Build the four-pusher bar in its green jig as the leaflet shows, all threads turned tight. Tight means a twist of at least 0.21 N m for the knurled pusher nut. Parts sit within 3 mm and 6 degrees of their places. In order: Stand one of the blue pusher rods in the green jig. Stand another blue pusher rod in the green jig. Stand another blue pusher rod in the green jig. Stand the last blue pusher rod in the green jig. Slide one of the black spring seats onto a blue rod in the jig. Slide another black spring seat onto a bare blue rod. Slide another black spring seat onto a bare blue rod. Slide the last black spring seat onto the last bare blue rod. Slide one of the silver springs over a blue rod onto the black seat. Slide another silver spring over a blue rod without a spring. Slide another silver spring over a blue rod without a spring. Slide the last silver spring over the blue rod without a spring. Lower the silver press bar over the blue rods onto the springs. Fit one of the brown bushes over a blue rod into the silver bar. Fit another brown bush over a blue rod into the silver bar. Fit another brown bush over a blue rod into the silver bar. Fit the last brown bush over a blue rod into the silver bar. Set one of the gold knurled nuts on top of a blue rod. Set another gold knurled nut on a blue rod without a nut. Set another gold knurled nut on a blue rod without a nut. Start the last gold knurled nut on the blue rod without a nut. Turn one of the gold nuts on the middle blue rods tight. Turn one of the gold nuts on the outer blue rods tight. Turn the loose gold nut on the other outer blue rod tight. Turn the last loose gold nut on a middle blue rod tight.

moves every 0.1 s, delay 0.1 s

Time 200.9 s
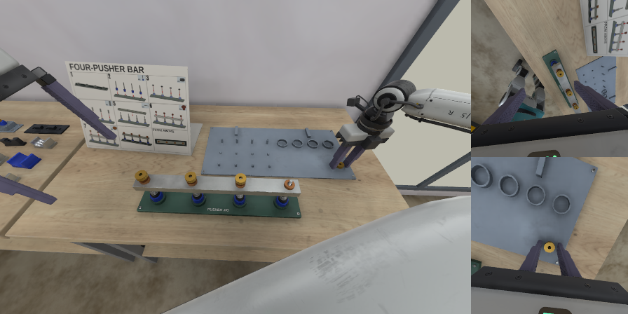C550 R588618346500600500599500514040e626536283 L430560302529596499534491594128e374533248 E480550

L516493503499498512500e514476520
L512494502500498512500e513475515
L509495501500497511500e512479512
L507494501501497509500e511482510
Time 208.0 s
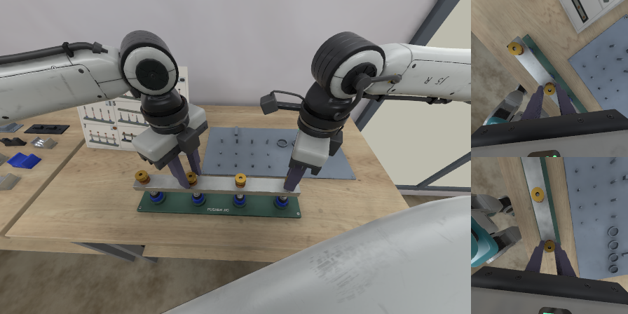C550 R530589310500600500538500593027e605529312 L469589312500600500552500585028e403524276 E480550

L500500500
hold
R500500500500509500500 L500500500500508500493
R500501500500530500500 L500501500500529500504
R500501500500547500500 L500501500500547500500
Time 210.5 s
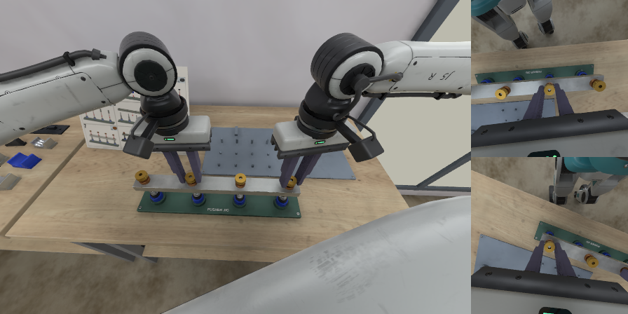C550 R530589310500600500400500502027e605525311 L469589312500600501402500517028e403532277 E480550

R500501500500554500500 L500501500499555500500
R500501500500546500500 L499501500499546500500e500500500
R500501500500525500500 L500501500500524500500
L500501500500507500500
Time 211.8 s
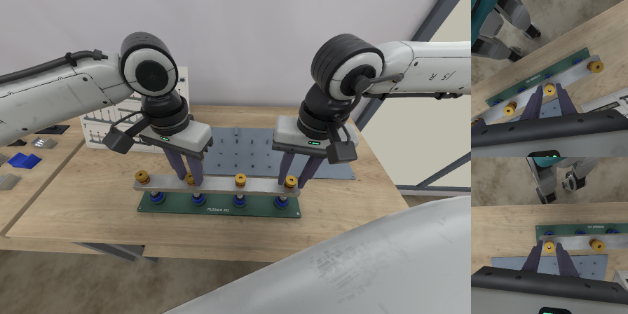C550 R530589310500600500400500500035e605525311 L469589312500600500401500516036e403532277 E480550

R500500500500446500500 L500500500500445500500
R500500500500446500500e501501500 L500500500500446500500e500496499
R500500500500445500500 L500500500500446500500
R500500500500445500500 L500500500500446500500
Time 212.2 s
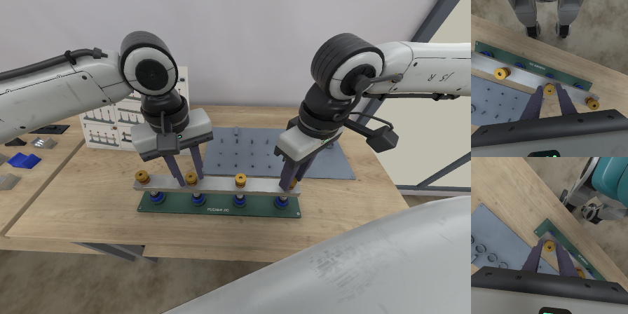C550 R530589310500600500433501426035e605526311 L469589312500600500422500438036e403531277 E480550

R500500500499446500500 L500500500500446500500
R500500500499446500500e501500500 L500500500500445500500e500496499
R500500500500445500500 L500500500500445500500
R500500500500445500500 L500500500500446500500
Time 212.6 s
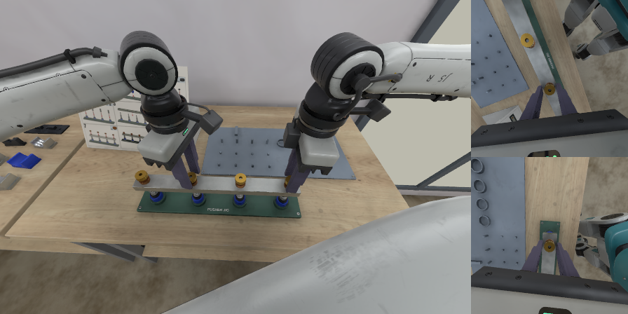C550 R530589310500600500509500400035e605526311 L469589312500600500493500400036e403529276 E480550

R500501500500446500500 L500500500500446500500
R500500500500446500500e501501500 L500500500500446500500e499494499
R500500500500445500500 L500500500500446500500
R500500500500445500500 L500500500500445500500
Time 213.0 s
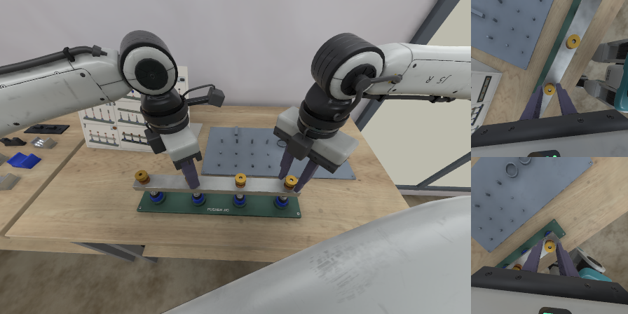C550 R530589310500600500580500440035e605528311 L469589312500600500569500427036e403528276 E480550

R500500500500446500500 L500500500500445500500
R500500500500446500500e499500500 L500500500500446500500
R500500500500446500500 L500500500500446500500
R500500500500446500500 L500500500500446500500e499495499
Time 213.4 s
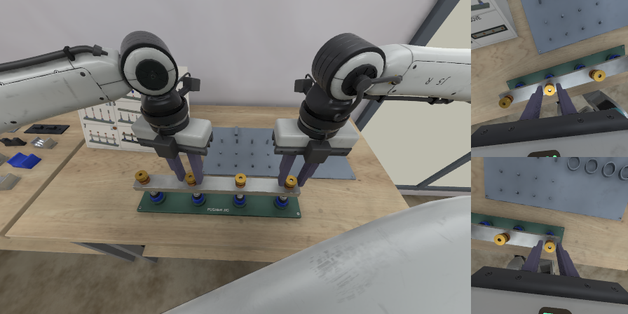C550 R530589310500600500598500519035e605529311 L469589312500600500600500502036e403527276 E480550

R500501500500449500500 L500500500500450500500
R500500500500468500500 L500500500500469500500
R500500500500489499500 L500500500500489500500
L500500500
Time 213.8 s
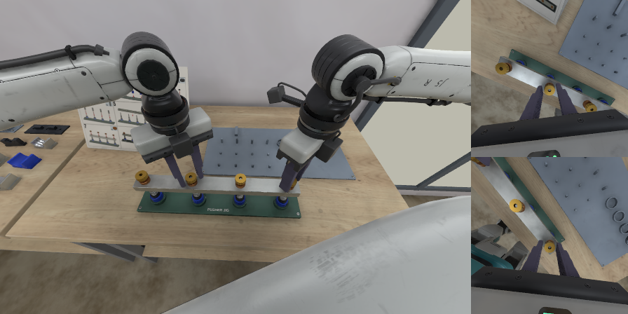C550 R530589310500600500571500570035e605530312 L469589312500600500582501557036e403526276 E480550

hold
R500500500500500500483 L500500500500500499483
hold
R500500500
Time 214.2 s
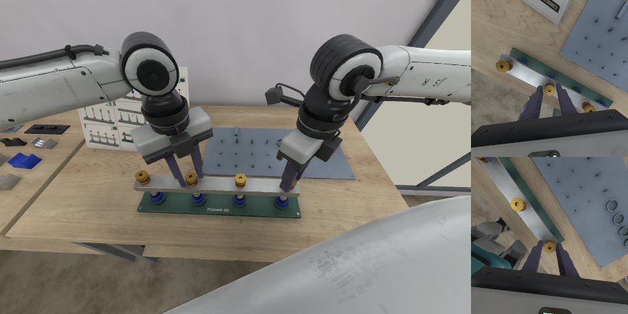C550 R530589310500600500571500571035e604530312 L469589312500600500582500557036e403526276 E480550

hold
hold
hold
R500500500500504500500 L500500500500504500500
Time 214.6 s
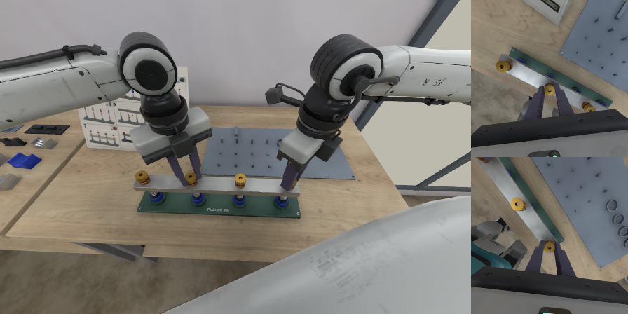C550 R530589310500600500571500571027e605530312 L469589312500600500582500557027e403526276 E480550

R500501500500523500500 L500501500500523500500
R500501500500543500500e501497499 L500502500500543501500e500501500
R500501500500552500500 L500502500500551501500
R500501500500553500500 L500502500500553500500
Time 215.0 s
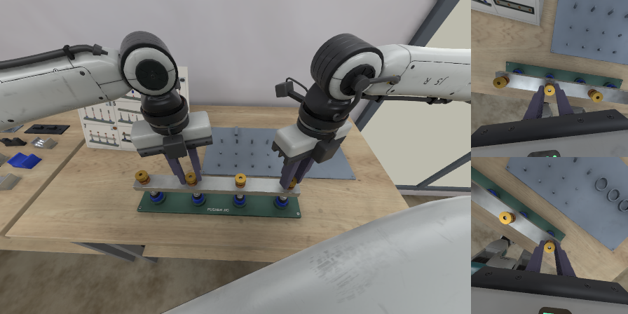C550 R530589310500600500597500524027e605529312 L469589312500600500600500507027e403527276 E480550

R500501500500553500500 L500502500500554500500
R500501500500553500500e501496499 L500502500500554500500
R500501500500554500500 L500502500500553500500
R499501500500554500500 L500502500500553500500e500501500
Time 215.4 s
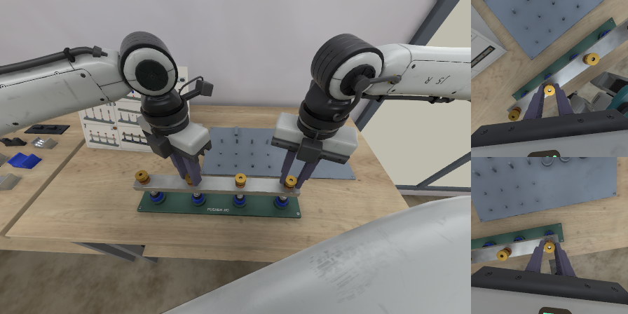C550 R530590310500600500584500446027e605528311 L469589312500600500574500433027e403529276 E480550

R499501500500553500500 L499502500500554501500
R499501500500553500500 L499502500500554501500
R499501500500553500500e502495499 L499502500500553500500
R499501500500553500500 L500502500500553500500
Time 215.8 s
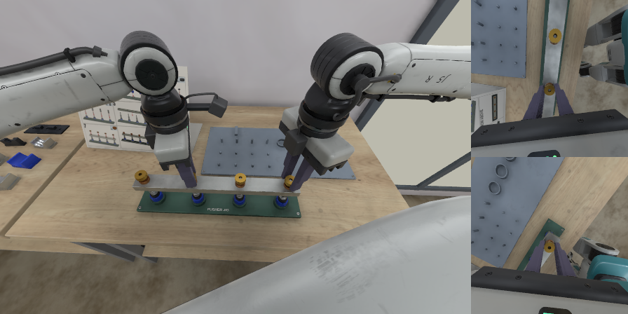C550 R530589310500600500519500402027e605527311 L469589312500600500502500400027e403530276 E480550

R499501500500554500500 L500502500500554500500
R499501500500554500500 L500502500500554500500e500501500
R499501500500553501500 L499502500500553500500
R499501500500553501500 L499502500500553500500
